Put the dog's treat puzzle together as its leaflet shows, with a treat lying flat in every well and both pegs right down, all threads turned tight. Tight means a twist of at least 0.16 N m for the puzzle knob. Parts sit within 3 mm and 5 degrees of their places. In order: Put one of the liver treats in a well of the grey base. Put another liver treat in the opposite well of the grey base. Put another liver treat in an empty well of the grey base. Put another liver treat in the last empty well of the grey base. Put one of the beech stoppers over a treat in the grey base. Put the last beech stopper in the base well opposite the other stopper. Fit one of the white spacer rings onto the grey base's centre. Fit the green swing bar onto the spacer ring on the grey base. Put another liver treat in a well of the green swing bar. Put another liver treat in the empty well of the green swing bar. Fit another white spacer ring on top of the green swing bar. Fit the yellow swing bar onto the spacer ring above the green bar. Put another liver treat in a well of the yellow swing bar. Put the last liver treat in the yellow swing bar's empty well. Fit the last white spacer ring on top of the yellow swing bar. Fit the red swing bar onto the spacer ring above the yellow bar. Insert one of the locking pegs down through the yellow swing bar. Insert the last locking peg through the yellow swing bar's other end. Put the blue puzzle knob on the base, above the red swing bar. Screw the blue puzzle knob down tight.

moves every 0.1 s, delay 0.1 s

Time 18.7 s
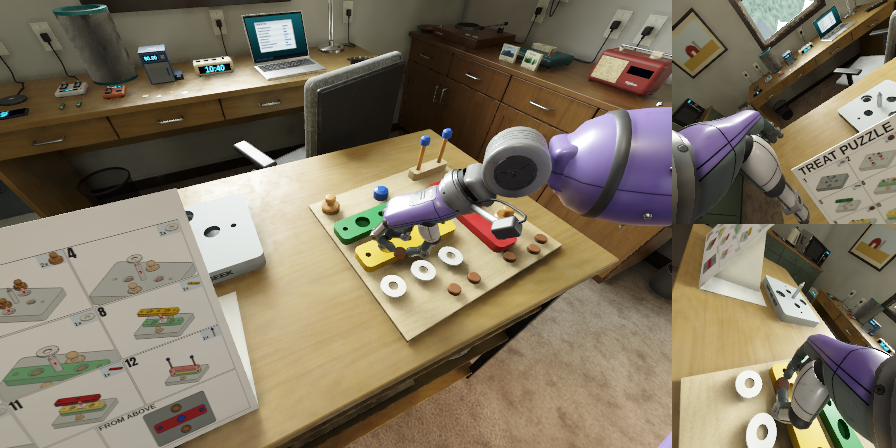C545 R522599323500600500403501525007t518530607i518562608m506544565r490542558e611537289 L374528259500600500546500411096t515512623i521394624m504394625r487393622e388525178 E473545

R444495499500490501500e461503543
R445496499500490501500e459502539
R445495499501489500500e453503537
R445497498500489500500e450504533
R445497498500490500500e450504528
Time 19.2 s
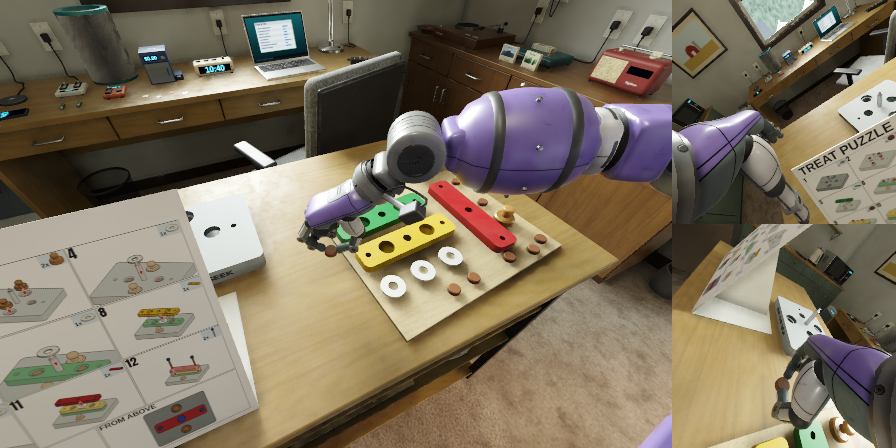C545 R491597322501600500400501505007t518530607i518562608m506544565r490542558e588539310 L374528259500600500546500411096t515512623i521394624m504394625r487393622e388525178 E473545

R445497498500490501500e447501524
R445498498501489501500e445501520
R445498498501489501500
R446499498500490501500
R445500498500490500500
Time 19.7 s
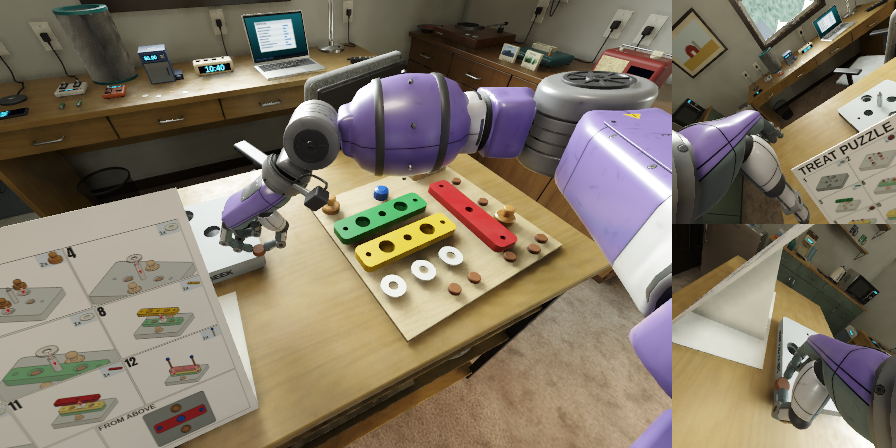C545 R462596321500600499401500485008t518530607i518562608m506544565r490542558e558541320 L374528258500600500546500411096t515512623i521394624m504394625r487393622e388525178 E473545

R447502498500490500500
R453504499501491501500
R461508499501492501500e459507494
R472511499501494501500e468506494
R485513500500497500500
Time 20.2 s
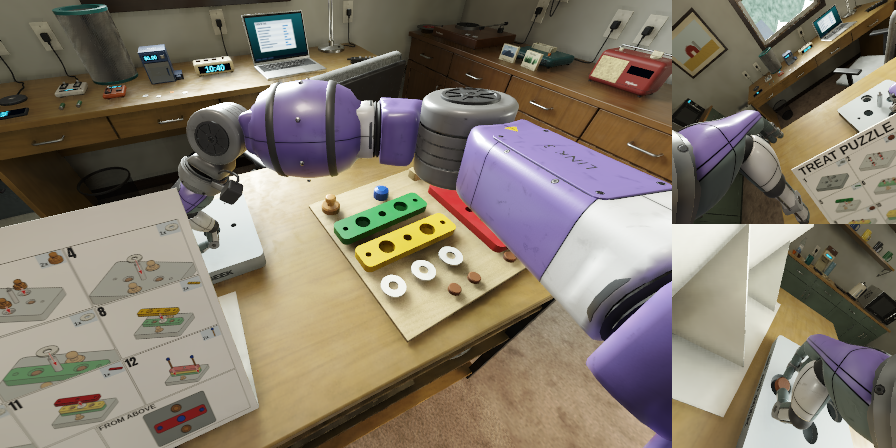C545 R439599321500600500405500469008t518530607i518562608m506544565r490542558e533545319 L374528259500600500546500411096t515512623i521394624m504394625r487393622e388525178 E473545

R494514500500499500500
R499509500
R501504501501500501500
R500501501
hold
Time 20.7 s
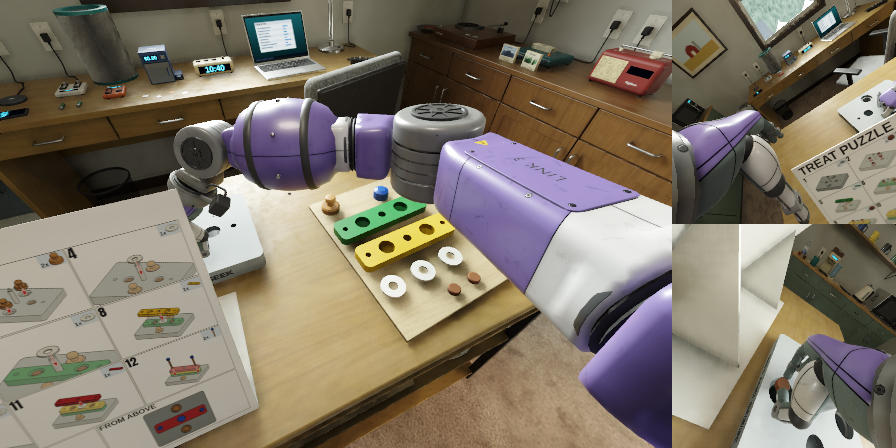C545 R437603321500600500405500468008t518530607i518562608m506544565r490542558e531547318 L374528259500600500546500411096t515512623i521394624m504394625r487393622e388525178 E473545

R500500500
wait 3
R500502502t499504498i501492496m500501499r500501499
R499505504
R499507504t500505497m500501498r499501499
R500507503t500505497
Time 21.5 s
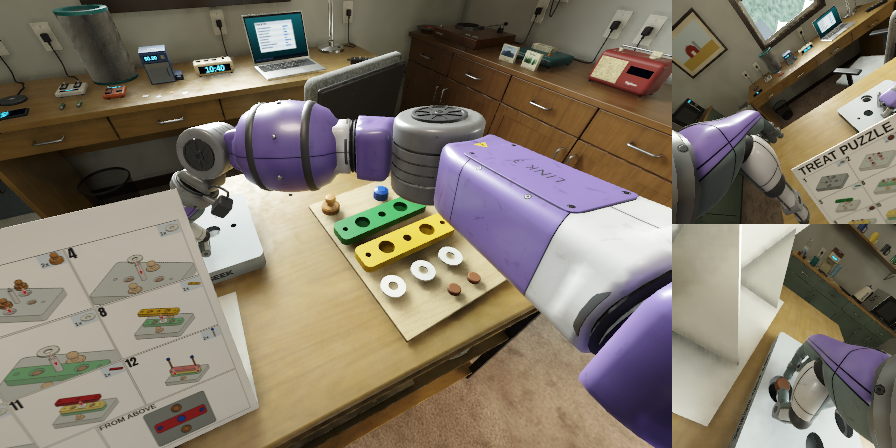C545 R437605322500600500405500468008t517530607i518561608m506545564r490543557e530549317 L374528259500600500546500411096t515512623i521394624m504394625r487393622e388525178 E473545

R500506501r500501499
R500504500
hold
hold
hold
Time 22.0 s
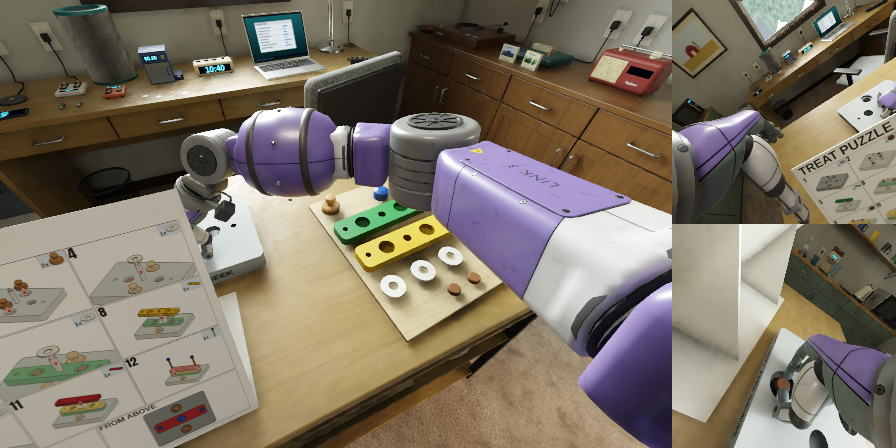C545 R437607322500600500405500468008t517530607i518562608m506545563r490544556e530550317 L374528259500600500546500411096t515512623i521394624m504394625r487393622e388525178 E473545

R500501500t500503498i501496498
Rt500500499i500499500
Rt500499500i500501500
Rt500498500i500502500
R500495500t500497501i500503500
R501489500t500496500i500503500
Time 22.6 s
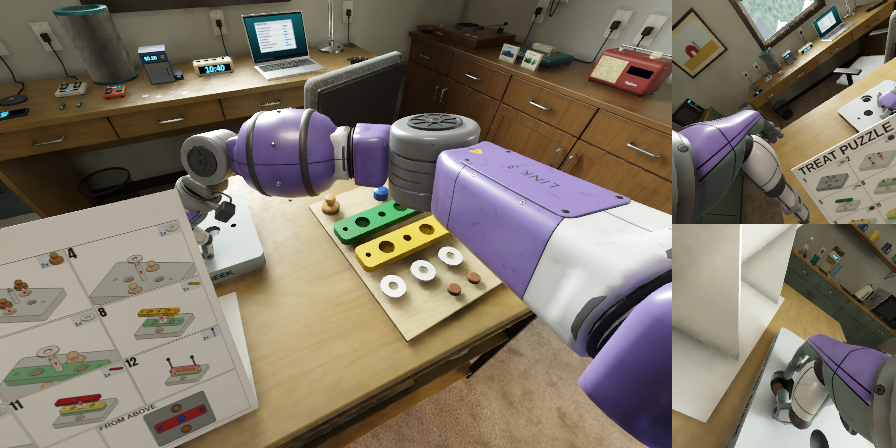C545 R437607322500600500405500468011t517528607i518564608m506545563r490544556e530549317 L374528259500600500546500411096t515512623i521394624m504394625r487393622e388525178 E473545

R507485502500501500500t499492500i499508499m500499504r500498504
R515485505500503500500t500495499m500499506r500497506
R527487509500505500500m500500506r500497507e529489507
R538490512499506499500m500500506r500499505e538488507
R546492515499508499500m500500505r500500504
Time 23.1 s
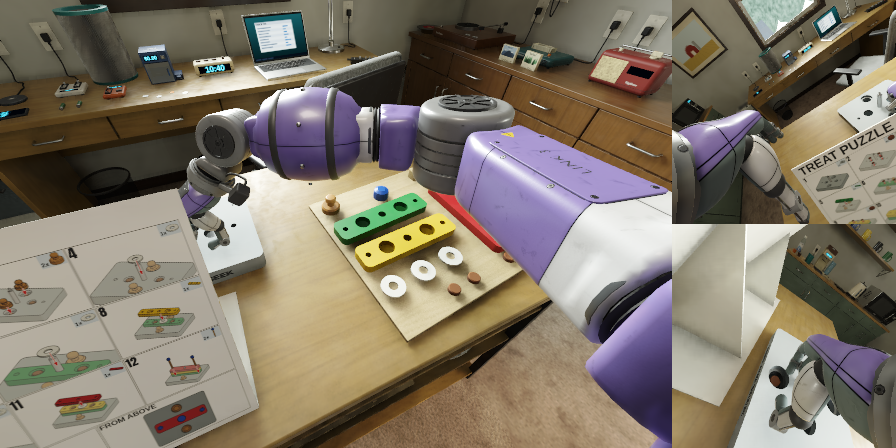C545 R450599326500600500403500476021t517522606i517571607m506544571r490540564e542544320 L374528258500600500546500411096t515512623i521394624m504394625r487393622e388525178 E473545

R551494516500508500500m500499504
R553496516500508500500
R553497516499508500500e551494493
R551497516499508500500
R551498516500509499500
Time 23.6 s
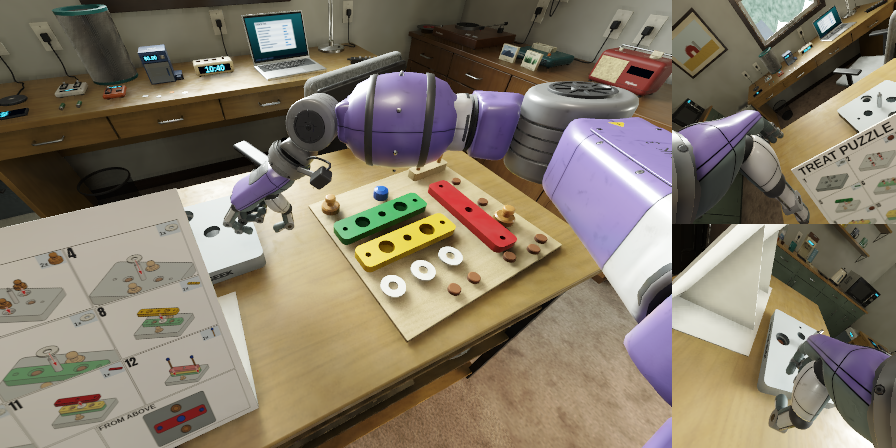C545 R476597334499600500401499490020t517522606i517572607m506543574r490541566e570542318 L374528259500600500546500411096t515512623i521394624m504394625r487393622e388525178 E473545

R553499517500509499500
R552499517500508500500
R551499516499508500500
R551500516499508499500e533494481
R552500516500508499500e532493479
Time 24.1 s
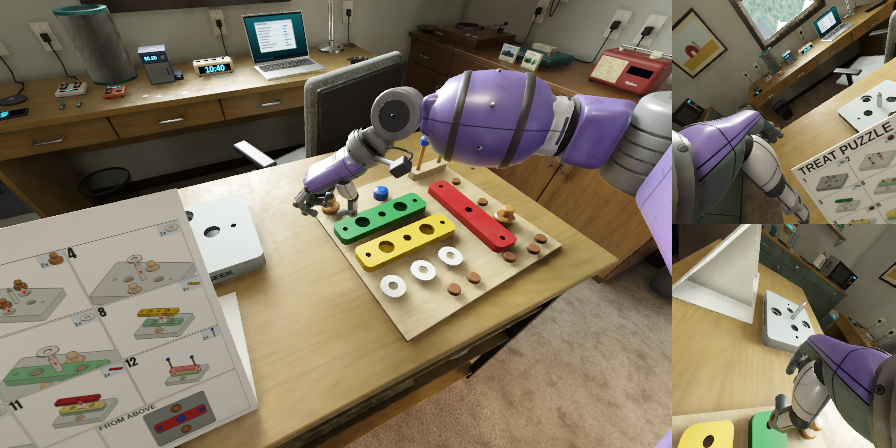C545 R504596343500600500400500506020t517522606i517572607m506543574r490541566e592540308 L374528259500600500546500411096t515512623i521394624m504394625r487393622e388525178 E473545

R553500517500509500500e531495477
R553500517500509500500e527495478
R552501516500508499500
R551501516500508499500
R552501517500508500500
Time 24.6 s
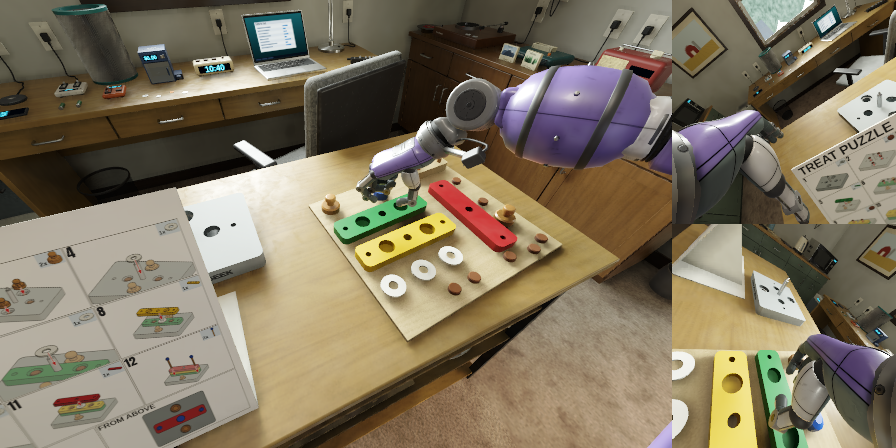C545 R533596352500600500402500522020t517522606i517572607m506543574r490541566e606537295 L374528258500600500546500411096t515512623i521394624m504394625r487393622e388525178 E473545

R553501517500508500500
R552502516500509499500
R552502516500509499500
R552503516499508500500
R553504517500508500500
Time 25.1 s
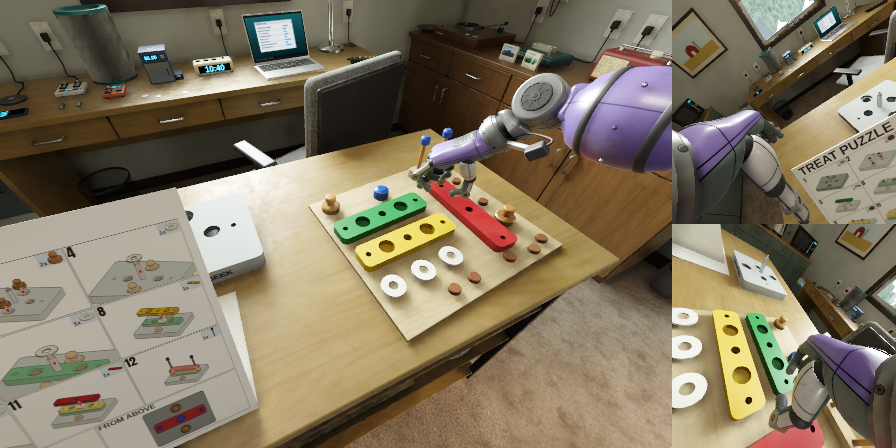C545 R562597361500600500407500537020t517522606i517572607m506543574r490541566e612536288 L374528258500600500546500411096t515512623i521394624m504394625r487393622e388525178 E473545

R551506516500509500500
R549507515500509499500
R545509514500507499500
R533512511500505499500
R521514507500504499500
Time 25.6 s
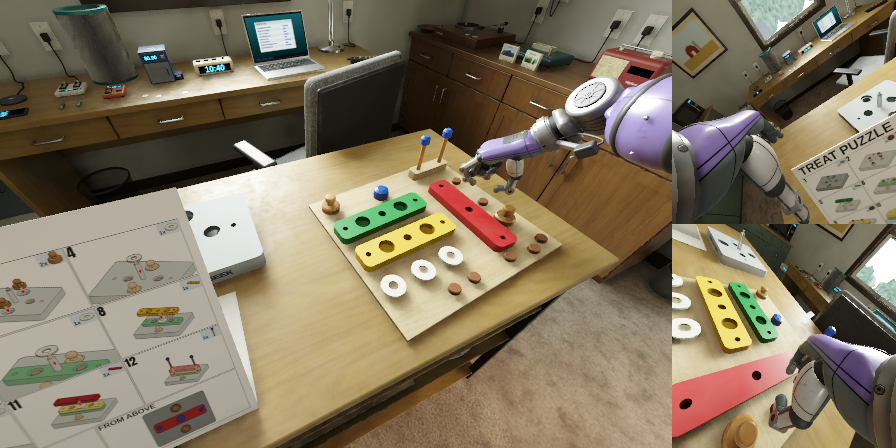C545 R586601368500600499413500550020t517522606i517572607m506543574r490541566e612537288 L374528258500600500546500411096t515512623i521394624m504394625r487393622e388525178 E473545

R511514504501503499500
R504512501
R501507500500500500500
R500502500
hold
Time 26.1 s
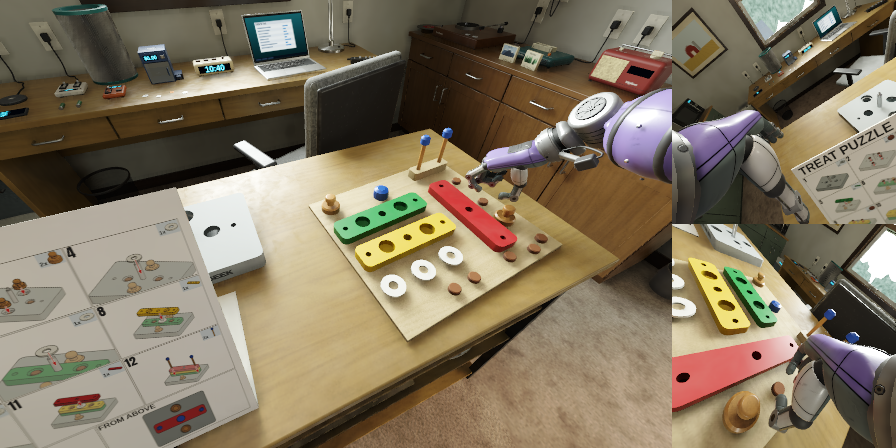C545 R589606369500600500414500552020t517522606i517572607m506543574r490541566e611539289 L374528258500600500546500411096t515512623i521394624m504394625r487393622e388525178 E473545

R500500500
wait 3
R500502502
R499505504
R499507504
R500509502
R500510501
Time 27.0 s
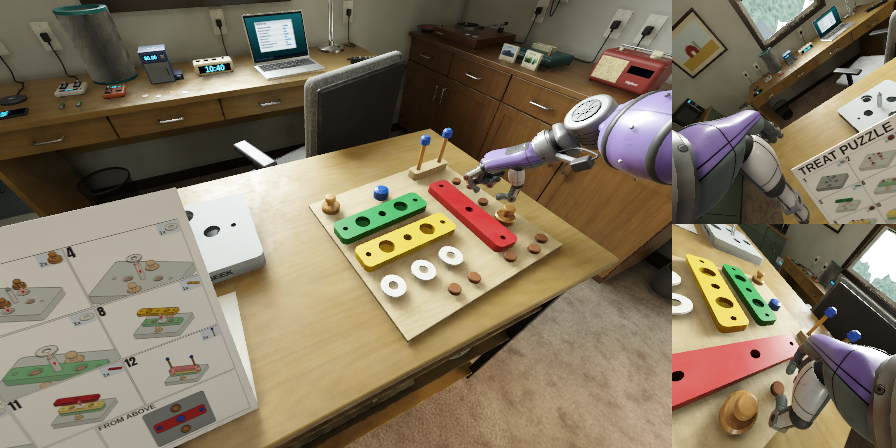C545 R589609371500600500414500552020t517522606i517572607m506543574r490541566e610540291 L374528258500600500546500411096t515512623i521394624m504394625r487393622e388525178 E473545

R500509501
R500507500
R500505500
hold
hold
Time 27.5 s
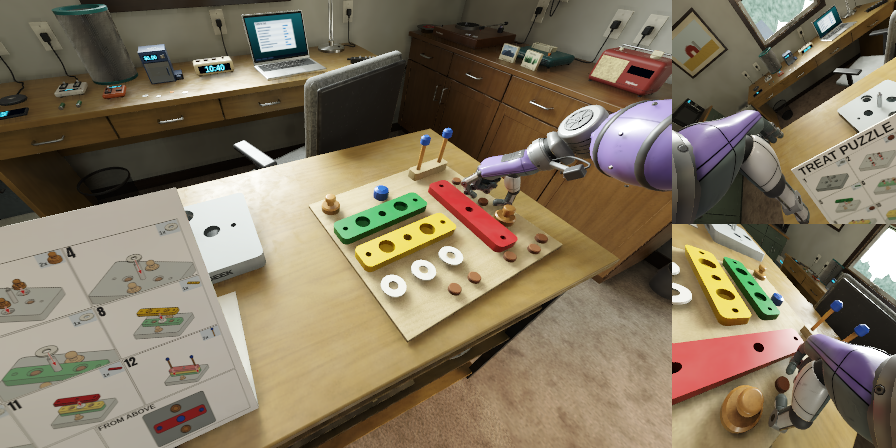C545 R589613371500600500414500552020t517522606i517572607m506543574r490541566e609541292 L374528258500600500546500411096t515512623i521394624m504394625r487393622e388525178 E473545

hold
Rt500505500i500495500
hold
hold
Rt500502500i500495500
hold
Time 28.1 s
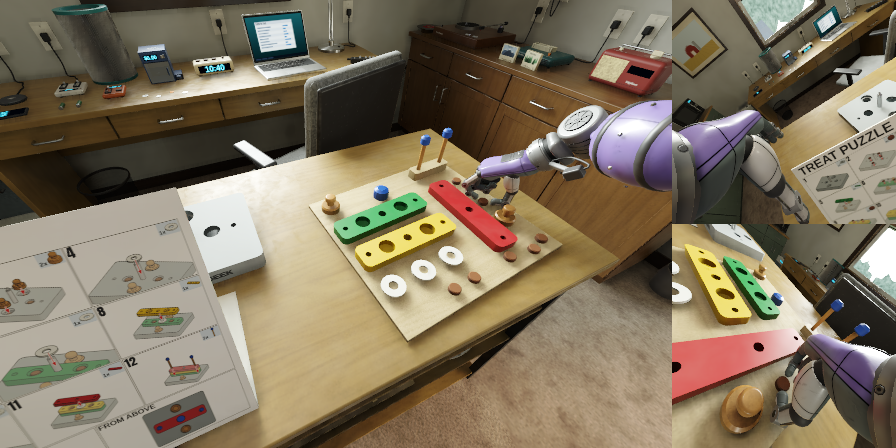C545 R589613371500600500414500552013t517527606i517566608m506543574r490541566e609541292 L374528258500600500546500411096t515512623i521394624m504394625r487393622e388525178 E473545

Rt500502500i500495500
Rt500503500i500495500
Rt501503500i501495500
Rt501500500i500499500
Rt500501498i500498498m500500499r500500499
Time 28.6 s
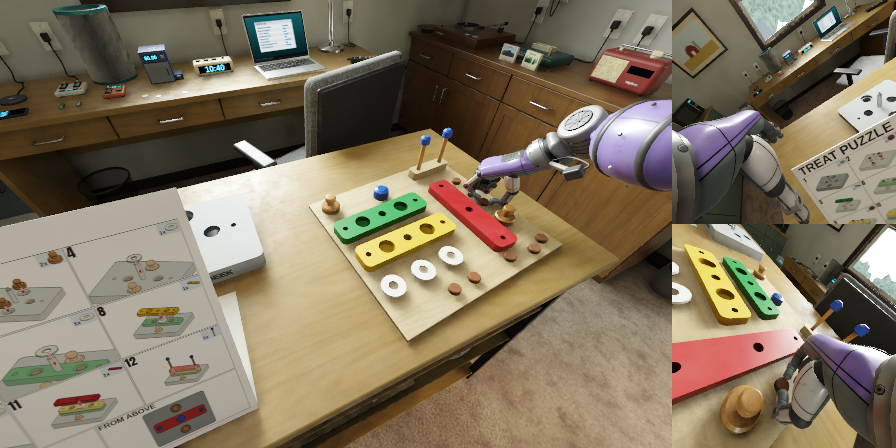C545 R589612371500600500414500552008t517529607i518561608m506543574r490541566e609541292 L374528258500600500546500411096t515512623i521394624m504394625r487393622e388525178 E473545

Rt500503498i501497498m500500497r500500497
hold
Rt500504499i501496499m500500497r500500497
Rt500503499m500500497r500500497
Rm500500497
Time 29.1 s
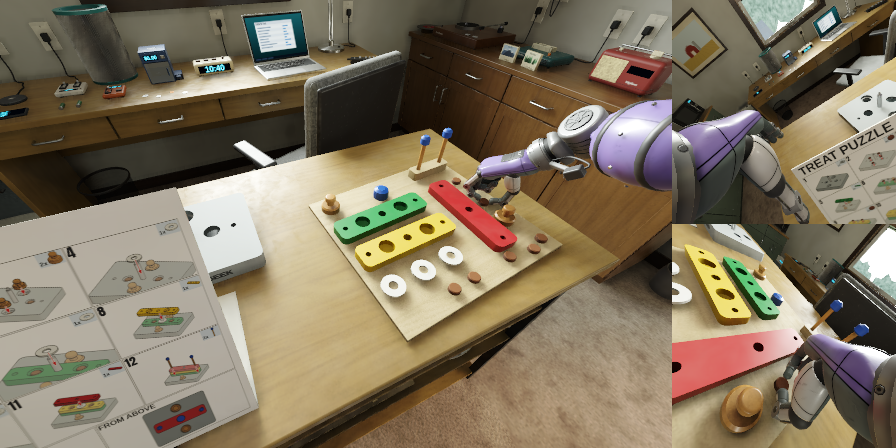C545 R589612371500600500414500552007t518530607i518562608m506543570r490541561e609541292 L374528258500600500546500411096t515512623i521394624m504394625r487393622e388525178 E473545

Rm500500497r500500497
hold
R499500500m500500497r500501498
R499498500
R499494500
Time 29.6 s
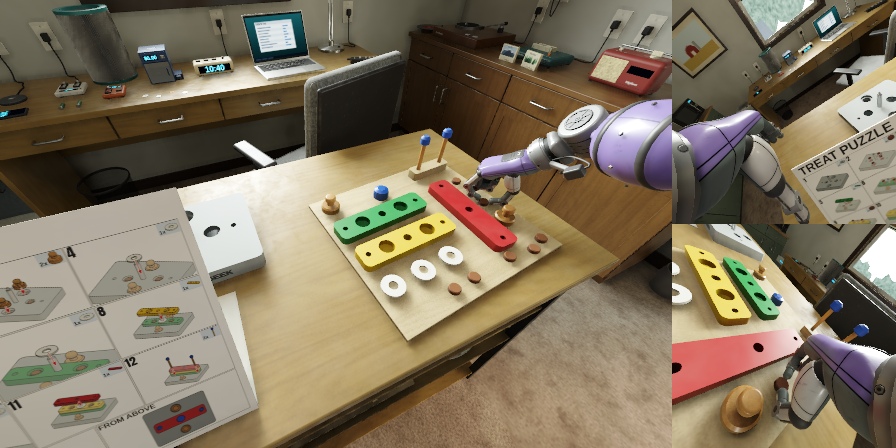C545 R589612371500600500414500552007t518530607i518562608m506543565r490541558e609541292 L374528258500600500546500411096t515512623i521394624m504394625r487393622e388525178 E473545

R499489500m500501499r500501499
R493485499
R483481498
R470480497
R458482495
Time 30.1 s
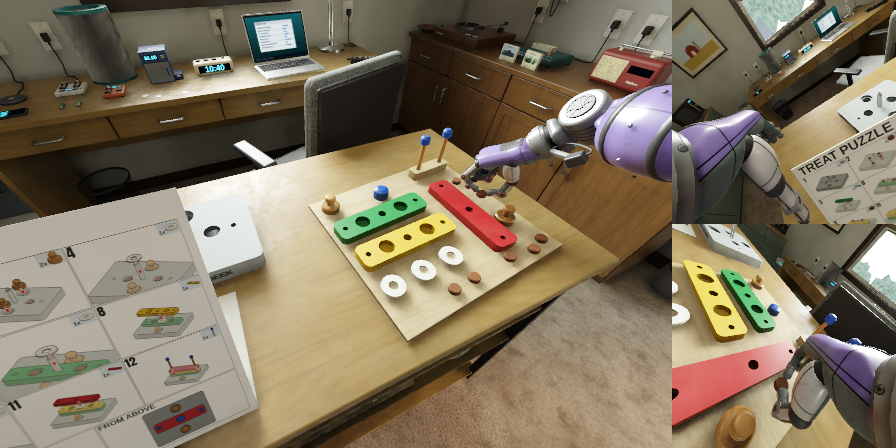C545 R579603370500600500414500552007t518530607i518562608m506544564r490542557e611538289 L374528258500600500546500411096t515512623i521394624m504394625r487393622e388525178 E473545

R450485494e501494502
R447488494e497495505
R446490495
R445493494
R444493494500500501500
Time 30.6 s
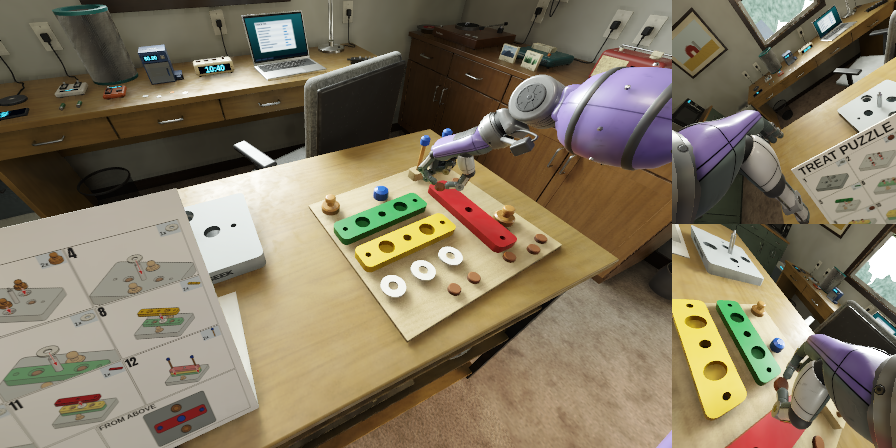C545 R553598367501600500414501552007t518530607i518562608m506544564r490542557e608537293 L374528259500600500546500411096t515512623i521394624m504394625r487393622e388525178 E473545

R445495494
R445496494
R446496494
R444497493e475499522
R445498493
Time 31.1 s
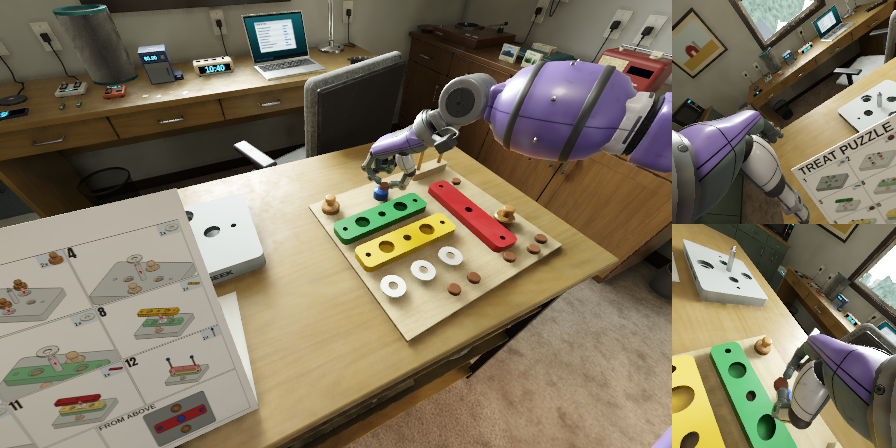C545 R523595364500600500414500552007t518530607i518562608m506544564r490542557e598538303 L374528259500600500546500411096t515512623i521394624m504394625r487393622e388525178 E473545

R445497494
R444498494
R444498494
R445499494e461498519
R444499494
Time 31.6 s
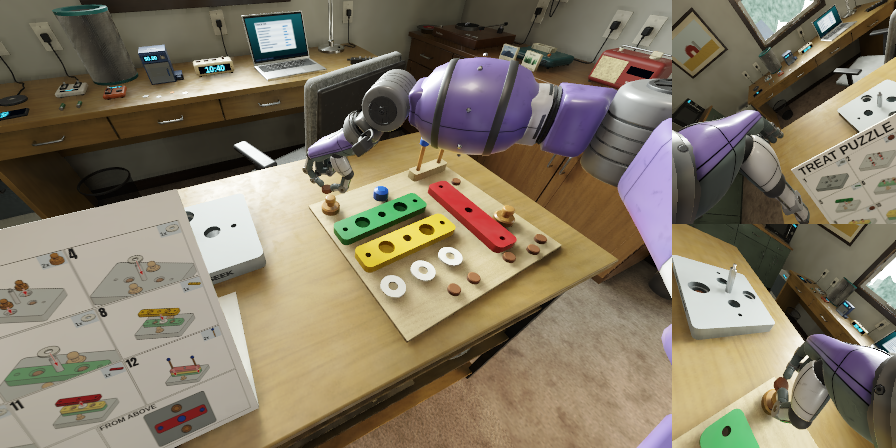C545 R492595360500600500414500552007t518530607i518562608m506544564r490542557e579539315 L374528259500600500546500411096t515512623i521394624m504394625r487393622e388526178 E473545

R446499494
R445500493
R444500494e453500509
R445500494e451500506
R445500494e450500502
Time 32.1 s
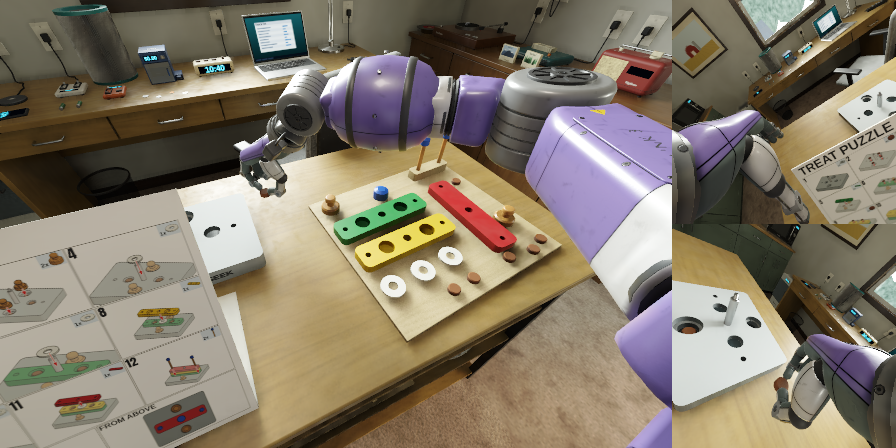C545 R459594357500600500414500552007t518530607i518562608m506544564r490542557e553539321 L374528259500600500546500411096t515512623i521394624m504394625r487393622e388525178 E473545

R445502493e446501499
R445503494
R447504494
R449506494
R459509496
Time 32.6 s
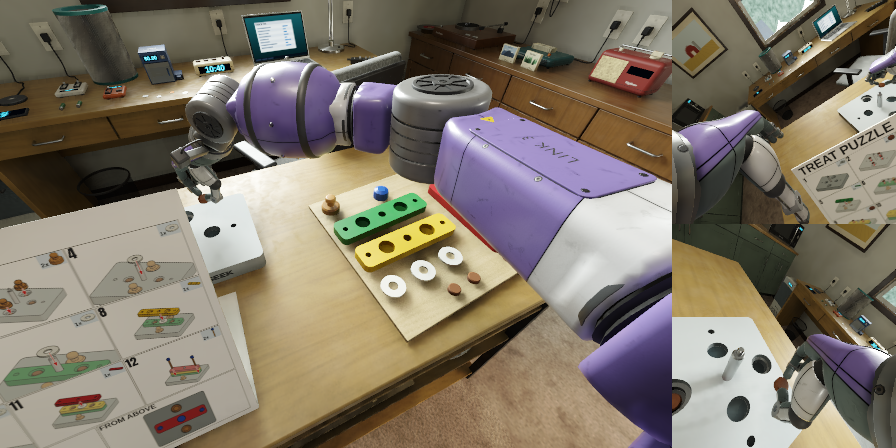C545 R430597354500600499414501552007t518530607i518562608m506544564r490542557e523541316 L374528259500600500546500411096t515512623i521394624m504394625r487393622e388525178 E473545

R471512497
R483514499
R493514500
R498510501
hold
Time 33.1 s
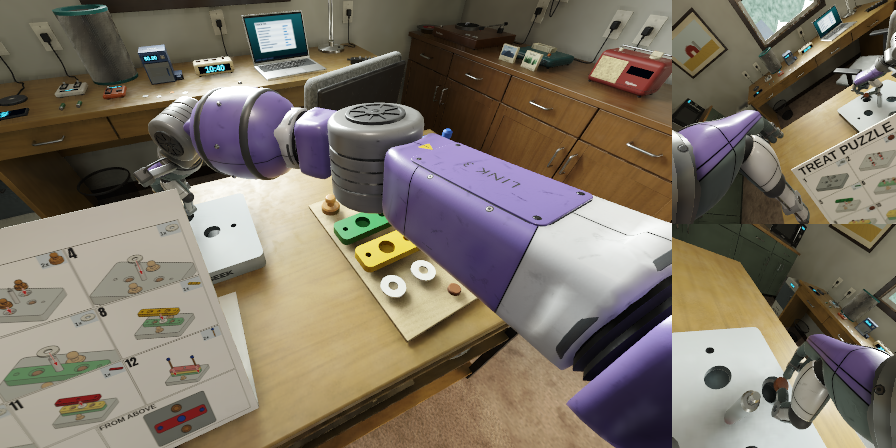C545 R424602353500600500414500552007t518530607i518562608m506544564r490542557e513545311 L374528259500600500546500411096t515512623i521394624m504394625r487393622e388525178 E473545

Ri500494497
hold
hold
hold
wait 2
R500505499t499504497i501493496
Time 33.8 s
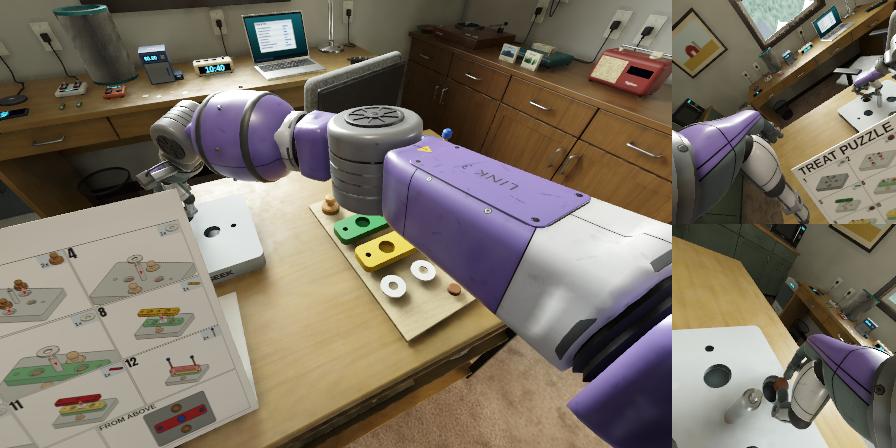C545 R424603353500600500414500552007t518530607i518562608m506544564r490542557e513546311 L374528259500600500546500411096t515512623i521394624m504394625r487393622e388525178 E473545

R500510499t499505497i501492496m500501499r500500499
R500511499r500501499
R499508499i502492496
R500505500
Rt500504498i502493497m500500499
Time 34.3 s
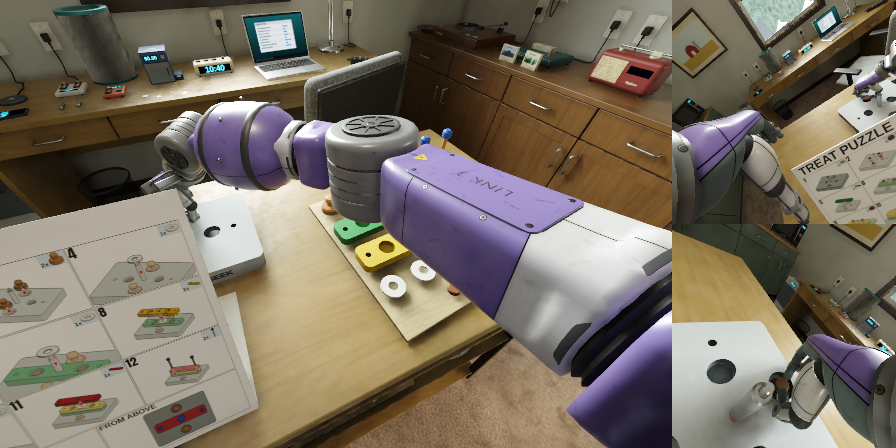C545 R424607353500600500414500552008t517531607i518562608m506545563r490543556e512548311 L374528259500600500546500411096t515512623i521394624m504394625r487393622e388525178 E473545

R500500501500501500500t500502498i501494497
hold
Rt500503498
Rt500502499i500495498
Rt500501499i500498499
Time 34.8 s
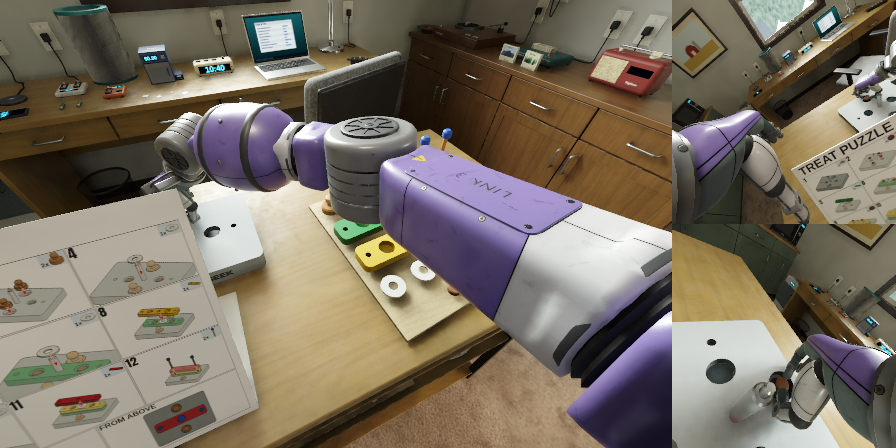C545 R424607353500600500415500552008t517530607i518562608m506545562r490543556e512548310 L374528259500600500546500411096t515512623i521394624m504394625r487393622e388525178 E473545

R500501500t500499500i500501500
Rt500498500i501502500
R500500499t500497501
R500494499t499495500i499506500m500499504r500499503
R502488500t499493499i498509499m500499506r500498506e503490504
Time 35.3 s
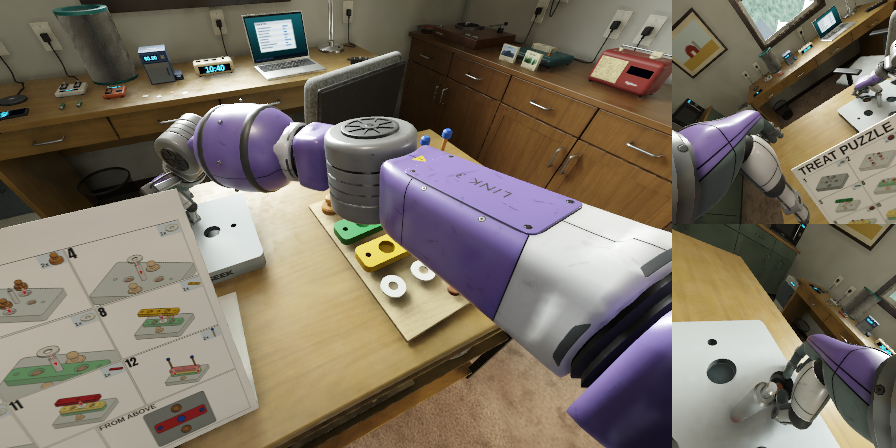C545 R424606353500600500415500552012t517527607i519564608m506545563r490543557e512548311 L374528259500600500546500411096t515512623i521394624m504394625r487393622e388525178 E473545

R507484499m500500506r500497507
R514482497500499500500m500500506r500498506
R527484493m500500505
R538487491500498500500m500499504r500500502
R547490489m500499503
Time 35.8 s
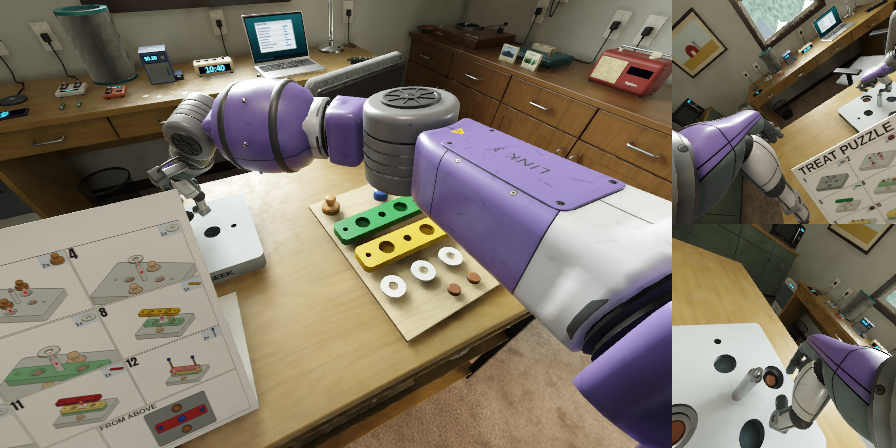C545 R437598349500600501414499551021t516522606i517572607m506544573r490540565e528542318 L374528259500600500546500411096t515512623i521394624m504394625r487393622e388526178 E473545

R551493487499498500500r500500501e557491511
R552495487m500500501e557493506
R554497487499498499500e555494502
R553499487499498499500
R554498487499498499500
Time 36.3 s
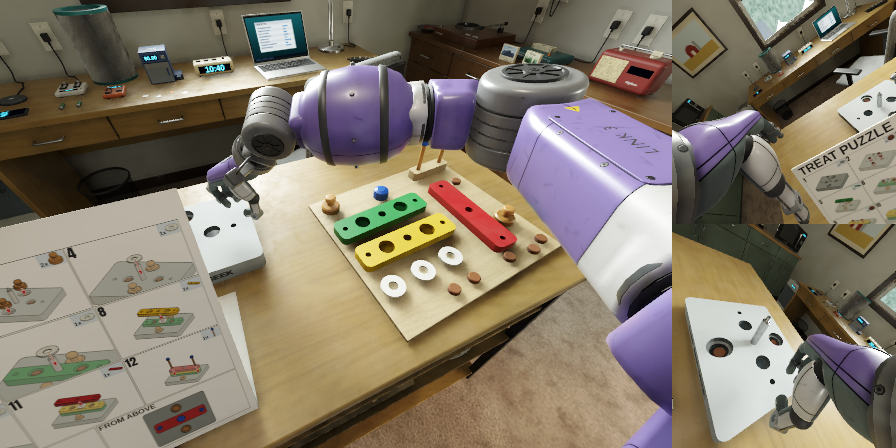C545 R466595342500600501412499548021t516522606i517572607m506543574r490540566e558538320 L374528258500600500546500411096t515512623i521394624m504394625r487393622e388525178 E473545

R554499486499498499500
R553500487499498500500
R554501487499498500500
R554501487499497499500e549495477
R553502487
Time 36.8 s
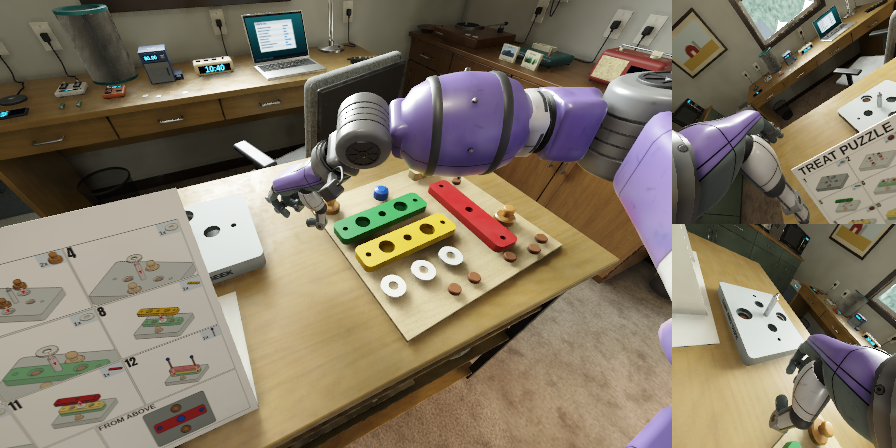C545 R492595336500600501411500545021t516522606i517572607m506543574r490540566e587537311 L374528258500600500546500411096t515512623i521394624m504394625r487393622e388525178 E473545

R553501487499498500500
R553502487499498500500
R553502488500498500500
R553503487500498499500
R553503487499498499500
